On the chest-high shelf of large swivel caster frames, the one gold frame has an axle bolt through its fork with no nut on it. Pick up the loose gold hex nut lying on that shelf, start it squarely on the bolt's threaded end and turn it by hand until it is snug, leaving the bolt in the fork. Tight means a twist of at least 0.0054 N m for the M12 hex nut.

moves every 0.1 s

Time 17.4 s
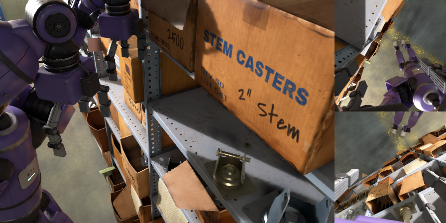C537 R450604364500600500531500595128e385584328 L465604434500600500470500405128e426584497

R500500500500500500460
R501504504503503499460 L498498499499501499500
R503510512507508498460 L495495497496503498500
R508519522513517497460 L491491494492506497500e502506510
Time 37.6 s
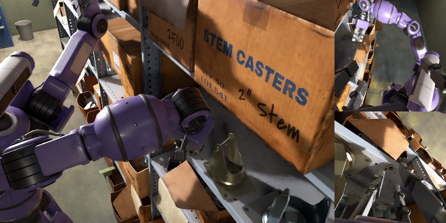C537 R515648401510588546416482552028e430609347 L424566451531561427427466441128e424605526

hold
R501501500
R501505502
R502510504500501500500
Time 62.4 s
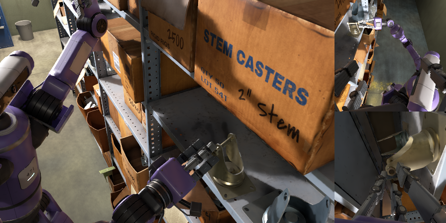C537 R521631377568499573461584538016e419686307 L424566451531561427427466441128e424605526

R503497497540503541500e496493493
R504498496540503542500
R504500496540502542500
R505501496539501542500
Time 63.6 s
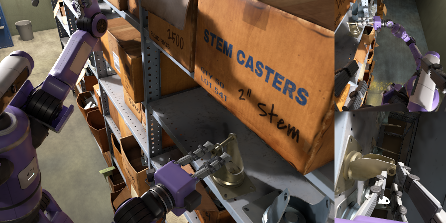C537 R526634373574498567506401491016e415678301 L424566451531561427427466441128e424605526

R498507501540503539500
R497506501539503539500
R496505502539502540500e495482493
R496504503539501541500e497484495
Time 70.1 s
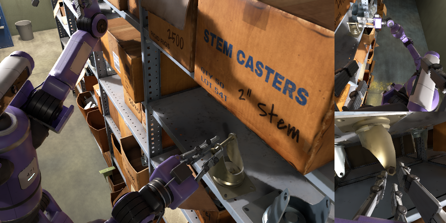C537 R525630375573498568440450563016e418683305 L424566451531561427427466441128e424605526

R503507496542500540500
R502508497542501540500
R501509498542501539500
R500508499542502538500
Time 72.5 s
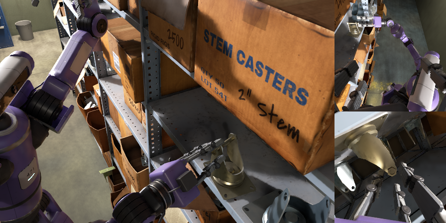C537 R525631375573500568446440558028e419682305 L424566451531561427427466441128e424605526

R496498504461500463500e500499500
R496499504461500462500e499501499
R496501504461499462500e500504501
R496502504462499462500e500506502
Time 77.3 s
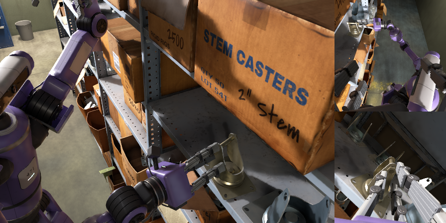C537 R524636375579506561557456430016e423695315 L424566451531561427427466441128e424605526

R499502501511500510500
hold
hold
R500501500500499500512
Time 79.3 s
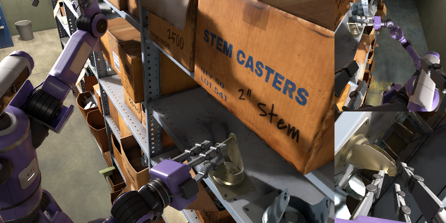C537 R525632375576499565470411534028e420688309 L424566451531561427427466441128e424605526

R497496504457499463500
R496497505457500463500
R496498504458500463500
R496499504459500462500
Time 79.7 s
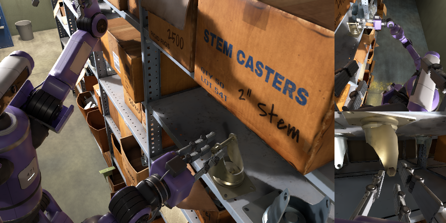C537 R524630376575500566434488575028e420686308 L424566451531561427427466441128e424605526

R496501505459499462500
R496503505458498462500
R497503503458498461500
R498505502459497462500
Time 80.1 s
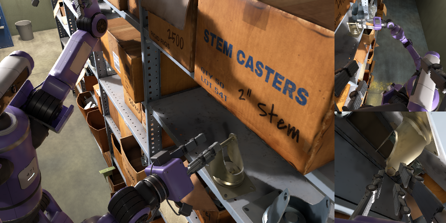C537 R522631378573499568451569554028e419686307 L424566451531561427427466441128e424605526

R498505502459497462500e500498499
R499505502458497462500
R499505500457498463500
R500505499457498464500
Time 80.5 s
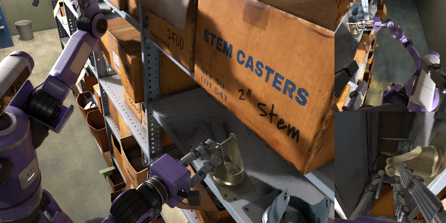C537 R522633379570502571495600502028e419685307 L424566451531561427427466441128e424605526

R501506499457499463500
R502506498458500463500
R502504498471500475500
R501501499488500490500
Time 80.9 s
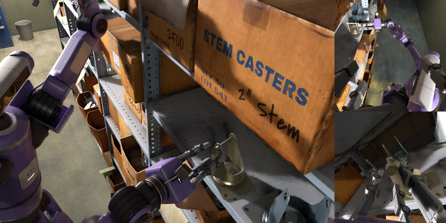C537 R522635378573508568546568443028e419684306 L424566451531561427427466441128e424605526

hold
hold
R500500501500500500485
hold
hold
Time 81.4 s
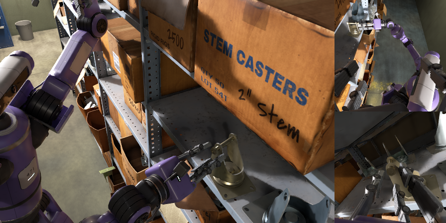C537 R522636378573508568547566441028e419683306 L424566451531561427427466441128e424605526

hold
hold
hold
R500500500501500501500
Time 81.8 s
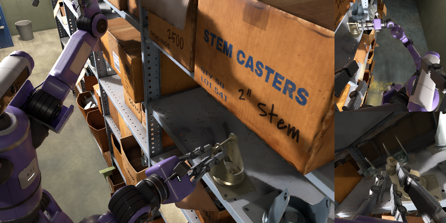C537 R522636378573508568547566442016e419683306 L424566451531561427427466441128e424605526

R499498500513500512496
R498497501531500526500
R499496502540501534500e500504501
R499495501542502536500
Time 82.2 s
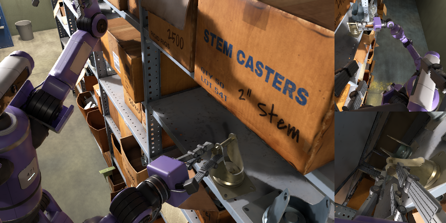C537 R522634379571505571512598481016e419685307 L424566451531561427427466441128e424605526

R500495499543502537500
R501495499543503537500
R502496498542503537500
R502497498542503537500
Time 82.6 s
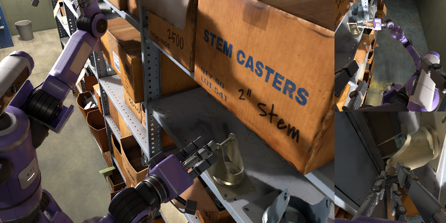C537 R522631379572499569465586538016e419686307 L424566451531561427427466441128e424605526

R503498497542503538500
R504498497541502539500
R504500496541501539500
R504501495542501538500
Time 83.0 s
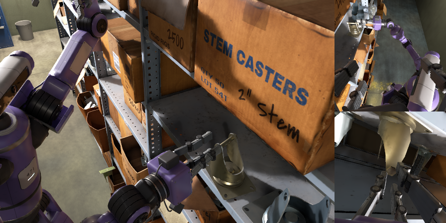C537 R523630377575499566435516574016e420686308 L424566451531561427427466441128e424605526

R504503495542500538500
R504504495542500538500e502502502
R503506496542500538500
R502507496542500537500
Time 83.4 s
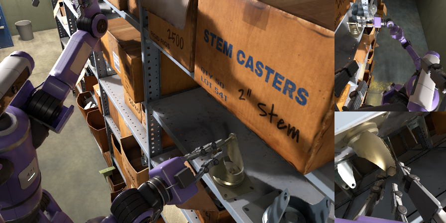C537 R525631375576499565455426551016e421688310 L424566451531561427427466441128e424605526

R502508497542501536500
R501508498543502536500
R499508499543502537500
R498508500542502537500
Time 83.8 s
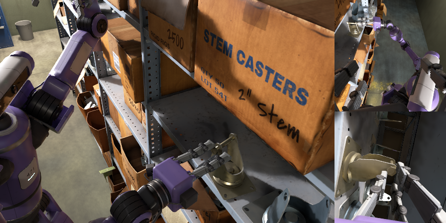C537 R526634374578499562507401489016e422693313 L424566451531561427427466441128e424605526

R497507501542503537500
R497507502542503537500
R496505503542502537500
R496504504541501537500
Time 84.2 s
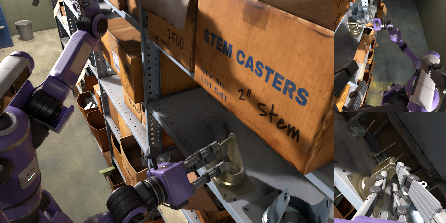C537 R525636376580505560552446434016e424697317 L424566451531561427427466441128e424605526

R497502503529500526500
R498501501512500511500
hold
hold
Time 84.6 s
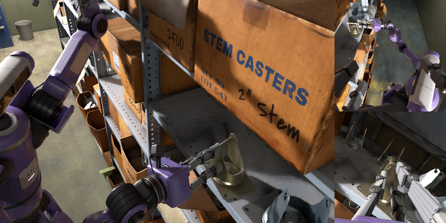C537 R524636376579507561559468426016e426698320 L424566451531561427427466441128e424605526

R500501500499500499512
hold
hold
hold
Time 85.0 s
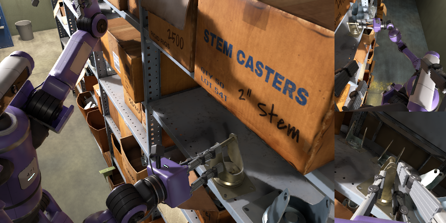C537 R524637376579507561559467426028e426698320 L424566451531561427427466441128e424605526

hold
R500499499
hold
R501499499487499489500
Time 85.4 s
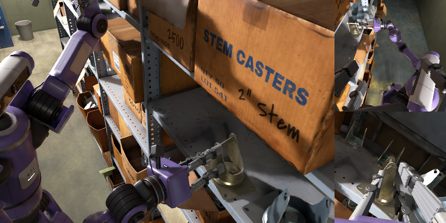C537 R524636376579507561559467426028e426698320 L424566451531561427427466441128e424605526

R502498498470499473500
R503496496461499465500e491493485
R503496497458498463500
R502494498457497463500
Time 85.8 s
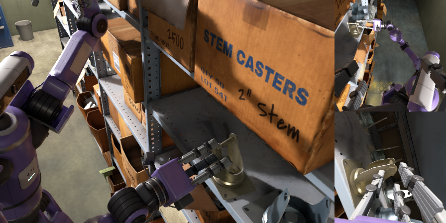C537 R525635375579501561524408470028e422695314 L424566451531561427427466441128e424605526

R501495499457497463500
R501494499457497463500
R500494501456497464500
R498493502456498465500
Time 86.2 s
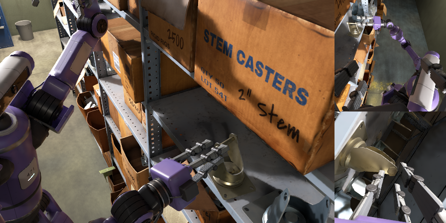C537 R526632375576499564476407527028e421690311 L424566451531561427427466441128e424605526

R498494503457499464500
R497496503457500464500
R497497504457500463500
R496499505457500463500
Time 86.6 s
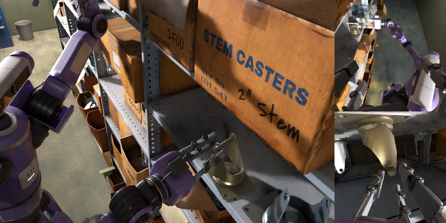C537 R524630377575500566436478574028e421686309 L424566451531561427427466441128e424605526

R496501505458500463500
R496500504459499462500
R496502504459498462500
R497504503458498462500
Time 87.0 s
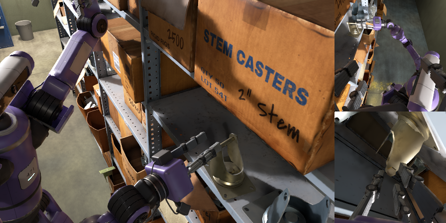C537 R522631379574499567447560559028e419686307 L424566451531561427427466441128e424605526

R498505503458498462500
R498505502458497462500
R499505501457497463500
R500505500457497464500
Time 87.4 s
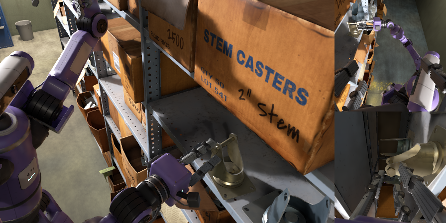C537 R522633379571502570488599510028e419685307 L424566451531561427427466441128e424605526

R500506500457498464500
R501506499457499463500
R501505498458500464500e496492495
R501503498470500475500e496493495
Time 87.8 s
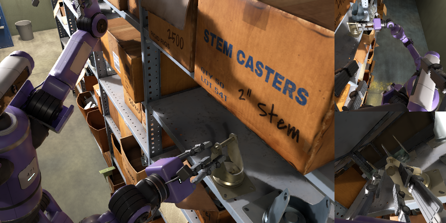C537 R522635379573508568544571444028e419683306 L424566451531561427427466441128e424605526

R500500499488500489500
hold
hold
R500500500500500501485
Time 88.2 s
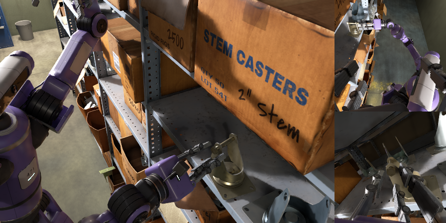C537 R522635379574508567547566441028e418683305 L424566451531561427427466441128e424605526

hold
R500500500
hold
hold
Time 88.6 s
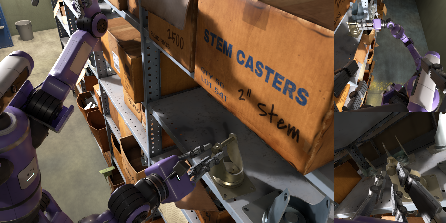C537 R522636379573509567547566441017e418682305 L424566451531561427427466441128e424605526

hold
R500500500501500500500
R499499501513500511500
R499497502530501525496
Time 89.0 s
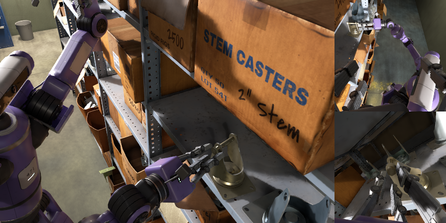C537 R522635379573508568537579452016e419683306 L424566451531561427427466441128e424605526

R499496502540502533500
R499495501543502535500
R500495500543502535500
R501495499542503535500
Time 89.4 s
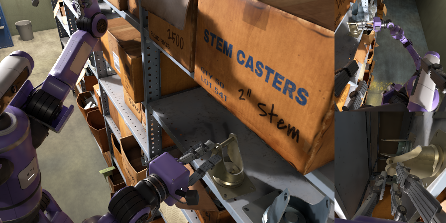C537 R522633379572502569493600505016e419686307 L424566451531561427427466441128e424605526

R502496499542503536500
R502496498542503536500
R503497497542503536500
R504498497542502537500
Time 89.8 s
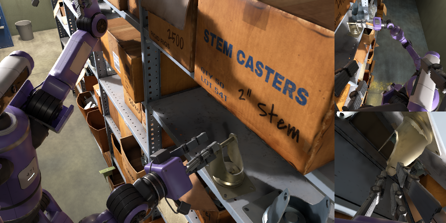C537 R522631379575498566448559561016e420688309 L424566451531561427427466441128e424605526

R504499496542502537500
R504501495541501536500e504502504
R504502495541500536500
R504503495542500536500
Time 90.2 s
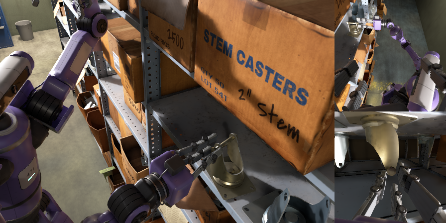C537 R524630376577499564439468573016e422689311 L424566451531561427427466441128e424605526

R504505496543500536500
R503506496543501535500
R503507497542501535500
R502507498543501535500
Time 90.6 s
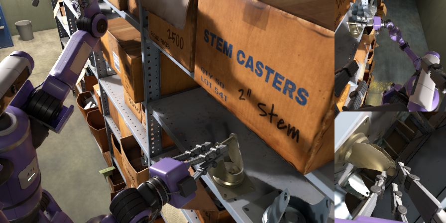C537 R526632375578499563475407528016e424694315 L424566451531561427427466441128e424605526

R501508499543502535500
R500508500543503534500
R499507500542503535500
R498506502542503536500
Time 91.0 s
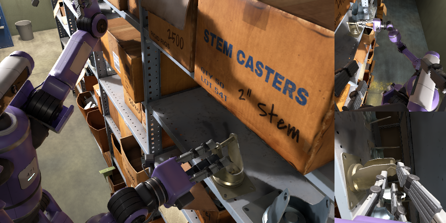C537 R525635375581501559527411464016e425700321 L424566451531561427427466441128e424605526

R497505503542502536500
R497504503541502535500
R498503502529501525500
R499502501512500510500
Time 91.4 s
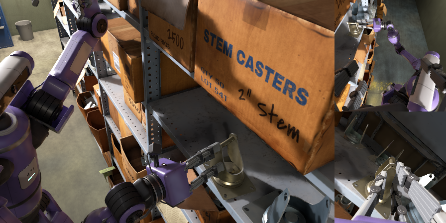C537 R524636376581506559555457428016e429703329 L424566451531561427427466441128e424605526

R500501500502500502500
hold
R500501500499500500512
hold
hold
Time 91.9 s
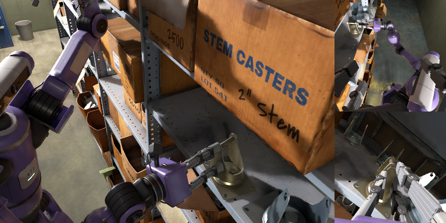C537 R524636376581506559555458428016e429703329 L424566451531561427427466441128e424605526

hold
hold
hold
R500499500
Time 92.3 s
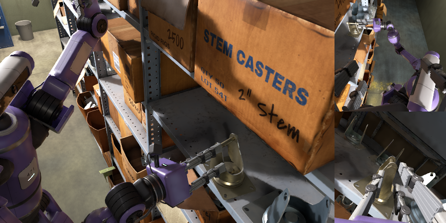C537 R524636376581506559555458428028e429703329 L424566451531561427427466441128e424605526

R501498499487500489500
R503497497469499473500
R503497497459498465500
R502496497457497464500
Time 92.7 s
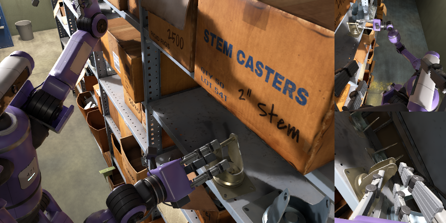C537 R525635376581502558535418454028e427701324 L424566451531561427427466441128e424605526

R501495498457497464500
R501494499457497465500
R500494500456498465500
R499493501455498465500
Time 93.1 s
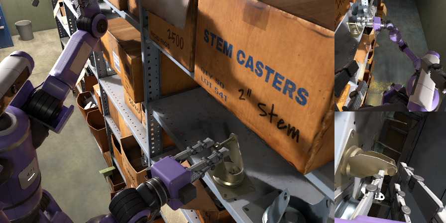C537 R525632375579498562483403519028e424696317 L424566451531561427427466441128e424605526

R499495502455499466500
R498495503456499465500
R497496504456499465500
R496498505456500464500
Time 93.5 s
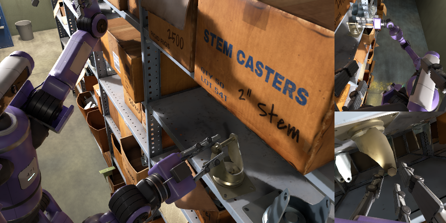C537 R525630376577500564443457570028e422690312 L424566451531561427427466441128e424605526

R496498505457500463500
R496501505458500464500
R496501504458499463500
R496503504457498463500
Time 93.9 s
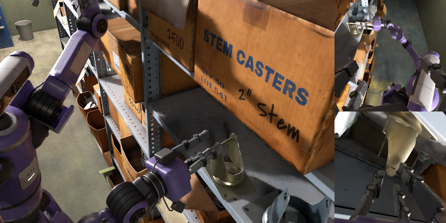C537 R523630379576498565442542570028e420687308 L424566451531561427427466441128e424605526

R497504502457498463500
R498505502457497464500
R499506502457497464500
R499505501456496464500
